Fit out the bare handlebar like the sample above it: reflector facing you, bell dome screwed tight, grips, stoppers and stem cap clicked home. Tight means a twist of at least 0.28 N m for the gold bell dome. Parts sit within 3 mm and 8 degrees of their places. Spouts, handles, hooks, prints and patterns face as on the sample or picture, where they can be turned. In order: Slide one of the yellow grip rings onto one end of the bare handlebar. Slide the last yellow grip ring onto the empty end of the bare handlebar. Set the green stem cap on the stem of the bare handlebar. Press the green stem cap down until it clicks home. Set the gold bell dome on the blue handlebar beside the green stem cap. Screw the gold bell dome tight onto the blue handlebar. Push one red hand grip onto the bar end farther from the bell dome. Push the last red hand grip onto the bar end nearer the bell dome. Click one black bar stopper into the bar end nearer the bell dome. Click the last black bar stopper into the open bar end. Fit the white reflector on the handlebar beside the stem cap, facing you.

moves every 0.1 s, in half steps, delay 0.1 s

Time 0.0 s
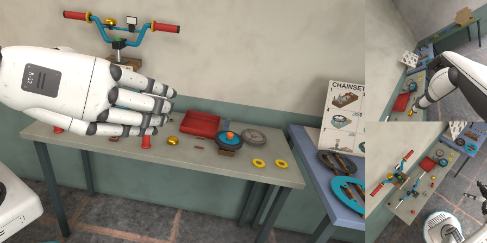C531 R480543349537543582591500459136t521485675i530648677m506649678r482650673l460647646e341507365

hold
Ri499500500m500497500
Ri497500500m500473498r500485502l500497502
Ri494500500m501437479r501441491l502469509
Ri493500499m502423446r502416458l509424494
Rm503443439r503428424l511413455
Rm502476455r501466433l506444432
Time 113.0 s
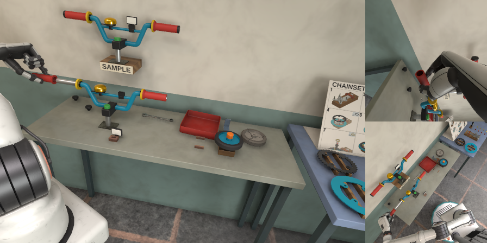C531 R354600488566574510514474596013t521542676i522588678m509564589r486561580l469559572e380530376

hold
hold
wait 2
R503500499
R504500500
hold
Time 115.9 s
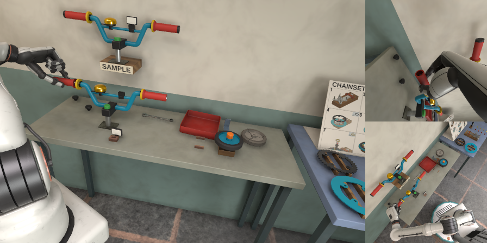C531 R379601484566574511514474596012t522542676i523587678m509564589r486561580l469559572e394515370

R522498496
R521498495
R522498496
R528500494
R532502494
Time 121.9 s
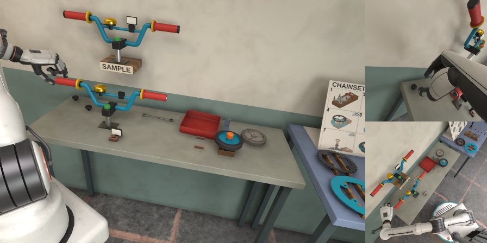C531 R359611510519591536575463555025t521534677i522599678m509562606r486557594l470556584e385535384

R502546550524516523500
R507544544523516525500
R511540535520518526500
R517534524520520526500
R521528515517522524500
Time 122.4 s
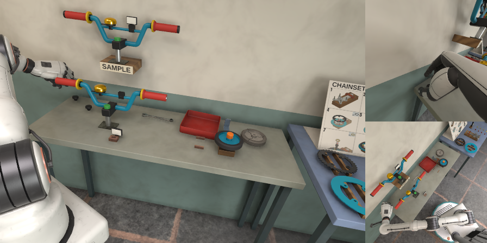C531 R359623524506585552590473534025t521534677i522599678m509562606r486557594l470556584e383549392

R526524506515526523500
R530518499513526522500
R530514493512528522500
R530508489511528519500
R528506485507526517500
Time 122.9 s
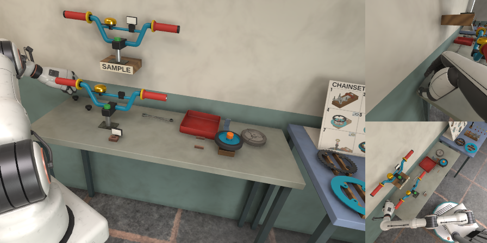C531 R366629525502579562599491507025t521534677i522599678m509562606r486557594l470556584e385554395

R524504488506522514500
R516500490504514509500
hold
hold
hold
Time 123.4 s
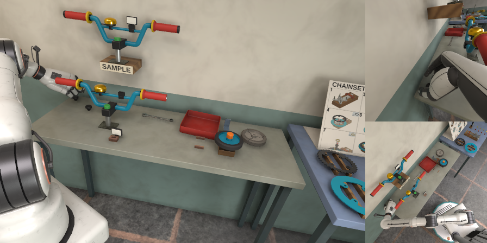C531 R371630524504576565600500493025t521534677i522599678m509562606r486557594l470556584e386553396

hold
R501512489498500499500
R500528482t500504500i499497500
R500536478t500506500i499495500
R500532478t500506500
R499518484t500505500i500494500
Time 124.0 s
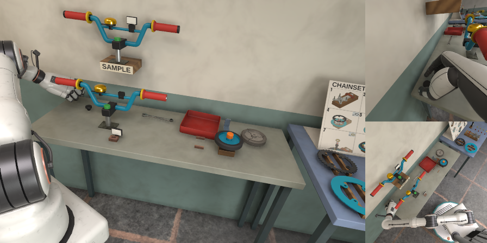C531 R371636520504577564600500493020t521538677i521596678m509561605r486557594l470556584e385553395

Rt500505500i500494500
Rt500505500i500494500
Rt500501500i500497500
Rt500506498i501492498m500500499r500501499l500500499
Rt501513496i502485496m500500496r500500496l501500496
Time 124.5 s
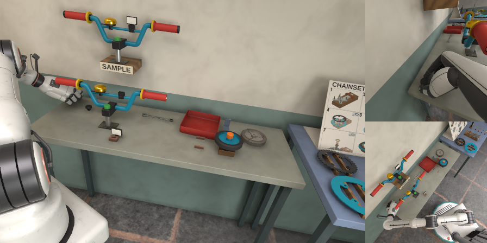C531 R370638519504577564600500493013t521542677i521591679m509561605r486557593l470556584e385553395

Rt502519494i503481494m500499495
Rm500500495r500500496l501501496
R503494499t502520495i503481494m500500495r500500496l501501496
R502480505499498497500m500500495r499500496
R498466513498496495500m500500496r499501496l500501497
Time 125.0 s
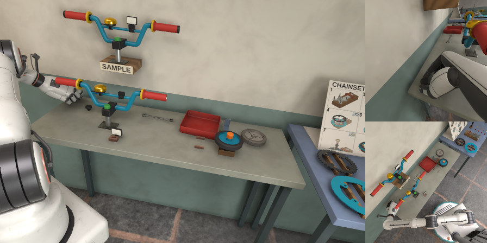C531 R370637519505577564600499494011t521543676i522590678m509562598r486557587l470557578e385553395

R487472507496490487500m500500496r500501496l500501497
R479486498494484477500t502519494m500500496r500501496l500501497
R465494489494480472500
R459496484493478470500m500501496r499501497l500501498
R457496478490478470500
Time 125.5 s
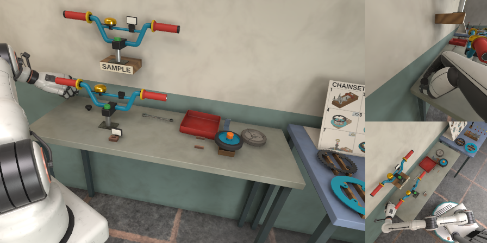C531 R365633520510579560598482508011t522543676i522590678m509562593r486558582l470558574e383555395

R458494477490480470500
R460488473488482471500m500502498r500502499l500501499
R463484470486482470500
R473476469486484470500
R480472468483486471500r499502499
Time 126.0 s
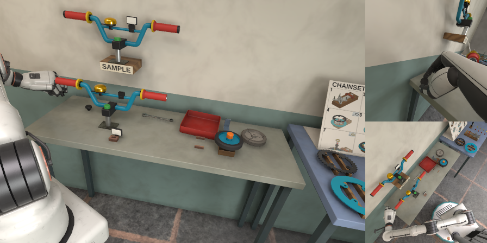C531 R355630513523581553586457529012t522543676i522590678m509564589r486560580l469560573e376557390

R488464467481486470500
R493462465481488470500
R496462464481490470500
R499460466481490470500
R499458466480490469500
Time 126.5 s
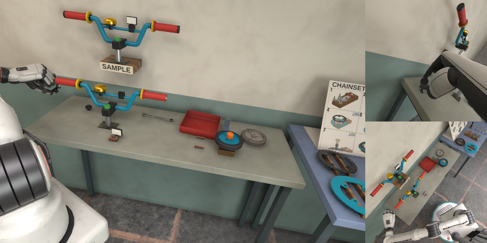C531 R353621503540581543566442547012t522543676i522590678m509565589r485561579l469560572e374551386

R501460467481492470500
R504462466482492469500
R506462467482492469500
R506462470480492468500
R508466471480492468500
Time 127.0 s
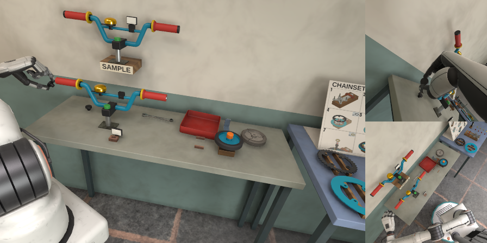C531 R355609493562572533541435565012t522543676i522590678m509565589r485561579l469560572e373542380

R509470473482492469500
R510474476481492470500
R513480479481494470500
R515488483485494472500
R520492488488496478500
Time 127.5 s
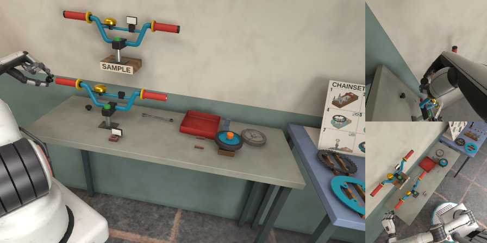C531 R358602487578556527517439577012t522543676i522590678m509565589r485561579l469560572e374537377

R522496491492498485500
R516498495
R505498498499500497500
hold
hold
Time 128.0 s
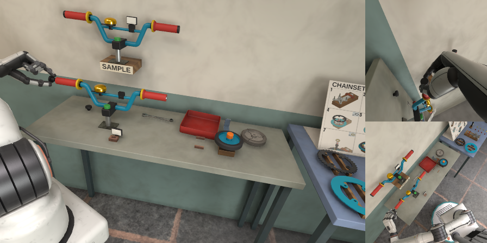C531 R361601486582551526512441580012t522543676i522590678m509565589r485561579l469560572e375536377

R508500497
R515500497
R515500497
R513498497
R513500496
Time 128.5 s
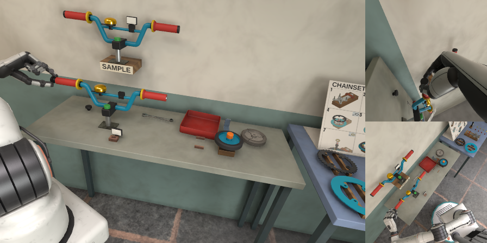C531 R364602485582551526512441580012t522543676i522590678m509565589r485561579l469560572e376535376

R515498497
R513498497
hold
hold
R509498496t501522494i503478493
R516498495t502524493i504476492
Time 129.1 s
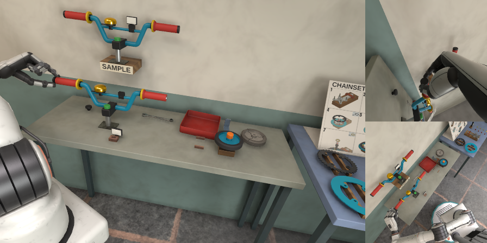C531 R366602485582551526512441580012t522543676i522590678m509565589r485561579l469560572e377533376

Rt501525492i504475491
R504498497t500519494i503481494
Rt499506498i500493498
Rt500499500i500501500
Rt500499500
Rt500498500i500502500
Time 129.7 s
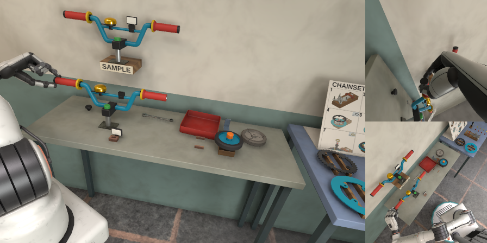C531 R367602485582551526512441580015t523542677i522591678m509565589r485561579l469560572e378532376

Rt499498500i499502500
Rt499495500i499505500m500499502r500499502l500499502
Rt499495500i499506500m500496506l500500504
Ri500504500m500497511r500497508l501498505
Rt499498500m500499507r500498506l502497508
R498498499m500500504l501498505
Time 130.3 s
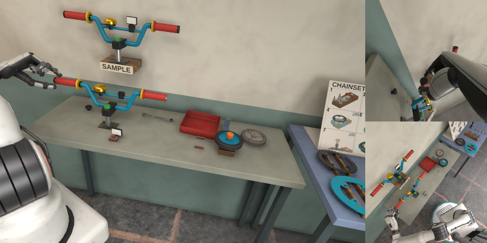C531 R368602485582551526512441580022t522536677i521598678m509561597r485558585l469558577e378532376

R488498501m500500503r501498505l500500504
R479498503r501498504l500500502
R477498502m499500503r500499504l501500502
R484496501m499500503r500500503
R491498500m500500503r500501502l501499501
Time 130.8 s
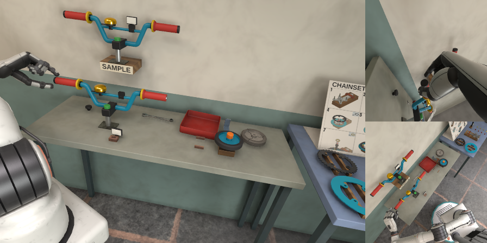C531 R363602486582551526512441580023t521535677i521598678m509561601r486556592l469557583e375536377

Rm500500503r500501502l500499501
Rm500501503l500499501
Rt500503500i500496500
Rt500505500i500493500l501500501
Rt500505500m500501501
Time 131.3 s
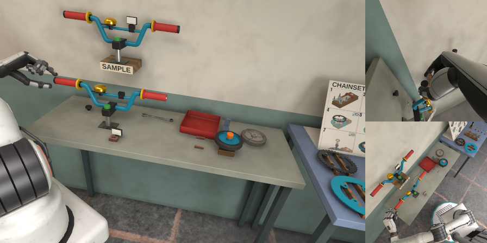C531 R362602486582551526512441580019t522538677i522595679m509561605r486557594l470556584e375536377

Rt500505500i500493500
Rt500504500i500493500
Rt500504500i501493500
Rt500504500i501493500
Rt500504500i501493500
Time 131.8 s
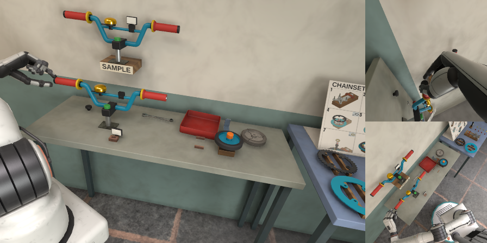C531 R362602486582551526512441580009t522544677i522586679m509562606r486557594l470556585e375536377

Rt499505500i500493500
Rt499505500i500493500
Rt500505500i501493500
Rt500505500
Rt500505500
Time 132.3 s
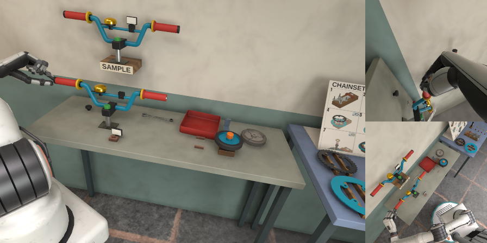C531 R362602486582551526512441580000t521551677i523576679m509562606r486557594l470556585e375536377

R503498499t500505500
Rt500505500
R505498498t500505500
Rt501506498i501493498m500500499r500500499l500500499
R505498498t501513495i502486495m500500496r500500496l500500497
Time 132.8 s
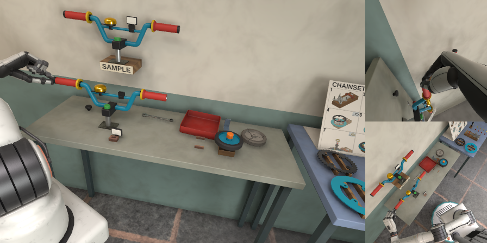C531 R363602486582551526512441580000t522556677i524575679m509562606r486557594l470556585e375536377

R508498497t501511496i502488496m500499495l501500496
R508498497t500508497i501492497m500500495r500500496l502501496
R510498498t499503499i500498499m500500495r500500496l501501496
R517500497m500500496r500500496
R526502497t499507498i501494498m500500496r499501496l500501497
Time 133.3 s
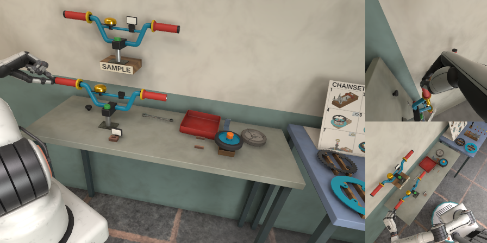C531 R363601485582551526512441580000t523556677i524574678m509562598r486557588l471557579e375535376

R535504498t499516494i503484494m500501497l500501498
R541506498t500524490i505475489m500501497r499501497l500501498
R541506498m500501496r500501497l500501497
Rm500500496r500501496
Rt499524491m500501496l500501497
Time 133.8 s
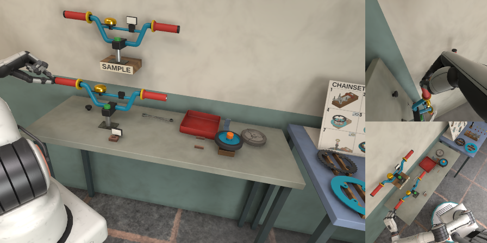C531 R363601485581552528510441580000t525557676i524572678m509563593r486558583l469559575e377532375

Rr500502498
R538508497i504478490m500501498r500502498
R526506497t498522492i504479492
R514506498t498521492i504481492r499501499
R505508503t495511495i499489495m500499503r500500502l501499502
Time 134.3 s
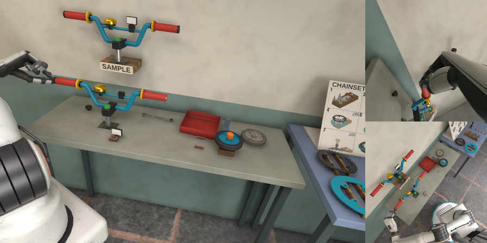C531 R364601485581552527512441580000t528558676i529573679m509564589r486560580l469559573e377533376

R500506504t494493500i494507499m500499508r500499505l502496505
R501504503t494480501i494515499m500497512r500499508l501497510
R502502501t496480501i497520500m500499512r500498506
Rt497481501i498521501m500498506r500499503l500499506
R503500499t499493500i498512500m500500503r500500503l500500503
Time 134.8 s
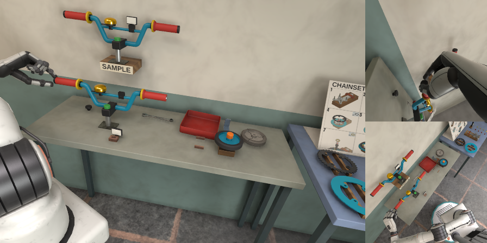C531 R363602486582551526512441580017t521538676i522592678m509561603r486558588l470556583e376535377

R504498497i499504500m500500502r500500503
Rt500501500
R506498496r500500503
R511498496r500499502
R517498497r500499502
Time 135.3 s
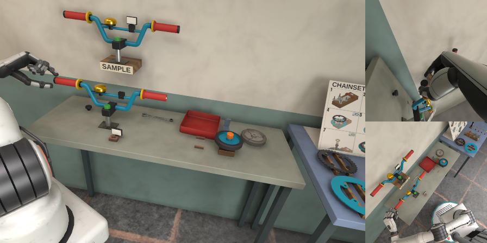C531 R364602485582551526512441580021t521537676i521597678m509561605r486558592l469556584e376535377

R520498497t500502500i500498500
R515498497t500504500i500496500
R508498497
Rt500504500i500496500
Rt500503500i500496500
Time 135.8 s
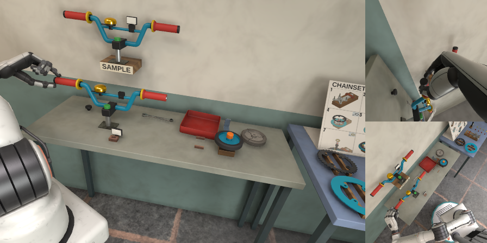C531 R367602485582551526512441580015t521541676i522593678m509561605r486557593l469556584e377533376

Rt500499500i500496500
Ri500495500
Rt500504499i500496499
Rt501511498i501490497m500500496r500501497l501500497
Rt501517496i502485495m500499495r500500496l501501496
Rt502517496i503484495r500500496
Ri503484495m500500495r500500496l501501496
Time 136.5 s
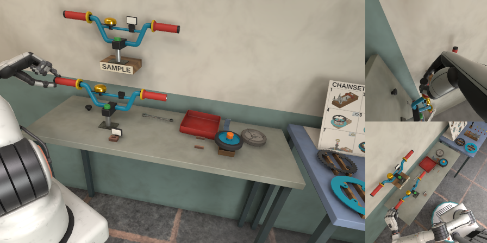C531 R367602485582551526512441580011t521543676i522589678m509561601r486557590l470557581e377533376

Rm500500495r500500496
Rr500501496l501501497
Rt501517495m500500496r500501496l500501497
R498498499m500500496r499501496l500501497
R496498500
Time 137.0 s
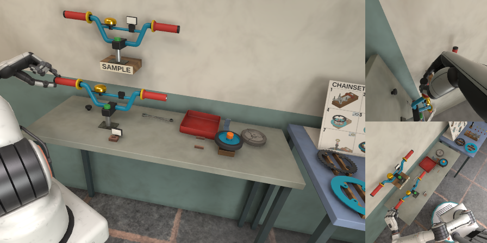C531 R367602485582551526512441580011t521543676i522590678m510561595r486558584l470558576e377533376

Rm500501496r499501496l500501497
hold
hold
R508498497t502516496m500502498r500502499l500500499
R515498497t502512497i502487497
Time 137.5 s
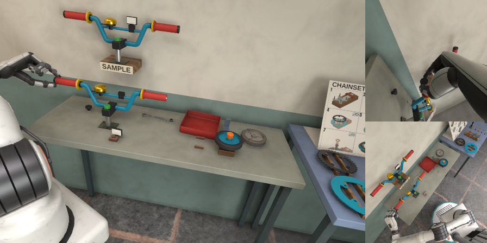C531 R367602485582551526512441580011t521543676i522590678m510562590r486559580l469559573e377533376

Rt500504499i500496499m499500500r500501500
R505500498t499500500i500501500m500499501r500499500l500500501
R503500499t498499500
R500500500t499498500i500502500r500499500
Rt499497500i500502500l501500500
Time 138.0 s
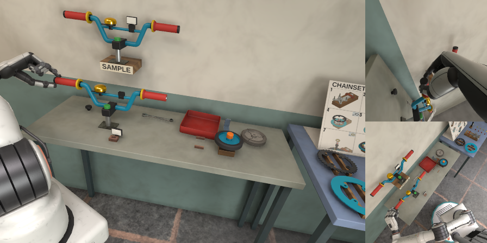C531 R367602485582551526512441580014t522542676i522592678m510563590r486559580l468559573e378532376

Rt499497500i499503500
Ri500502500m500499501r500500501l501500500
Rt500498500m500499508r500499503l500499502
R498496499i500501500m499499508r500498508l502496505
R487494498m499500509l500499506
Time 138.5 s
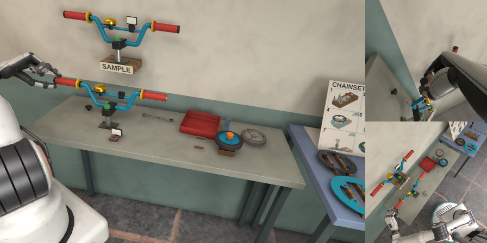C531 R367602485582551526512441580018t521538676i522595678m510561594r486558582l469558574e377533376

R475490496m499500507l501499504
R473490495m500501507r500500503l500500502
R479490498500502504500t500497500i499502500m500500503r500500503l500500502
R485494503499506511500t500496500i499503500m500501503r500500503l500500502
R493498510498510517500r500500503l501500502
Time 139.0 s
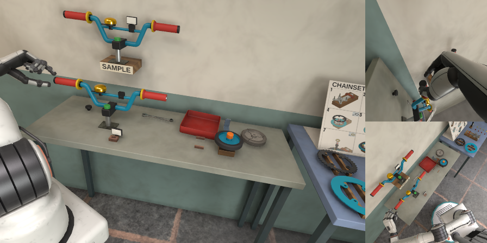C531 R361600485581553525514441580021t521537676i522597678m509561604r486557590l469557580e375535376

R503504517498514521500r500500503l501500502
R511508526495516527500l501500502
R520514535494518529500l500500502
R532516539494520529500l500499502
R541522539494520529500
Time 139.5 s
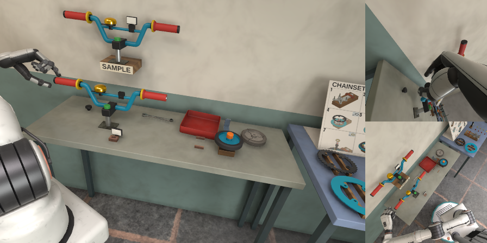C531 R363604491570571510538451578025t521534676i521599678m509562605r486557594l470556583e376541381

R548522538493520528500
R556526535493520528500
R561530531494520526500
R562534523494522526500
R562538516494524526500
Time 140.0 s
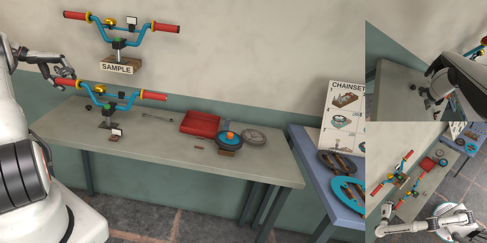C531 R376613500550586492564470571025t521534676i521599678m509562605r486557594l469555584e382550392

R559540507492524525500
R558540500491524522500
R554538496491522522500
R551536492492522521500
R542528492492518516500
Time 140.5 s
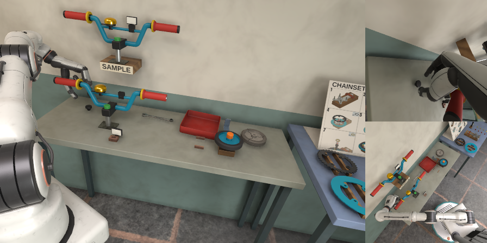C531 R391626501523594474584494554025t521534676i521599678m509562605r486557594l469555584e394557401

R530522493494514512500
R517512493
hold
R500494496500500500500
hold
